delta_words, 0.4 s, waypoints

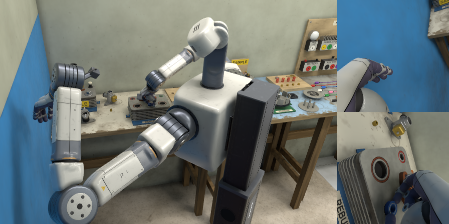R -62 800 1389, 31 93 22, -70 7 71, 9, tips 18 30 107, 18 63 107, 7 44 65, -10 42 57, -22 41 52. L -321 540 806, 0 100 0, 79 0 -61, 96, tips 15 12 123, 21 -106 124, 4 -106 125, -13 -107 122, -28 -104 102. Base. Camera 879, 2 52 86, 100 -3 0

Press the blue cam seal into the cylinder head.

R right 1 down 1 near 1 tipaway 0 close 9t500502499i501496499m500500500r500500500l500500500 L right 0 B500500500
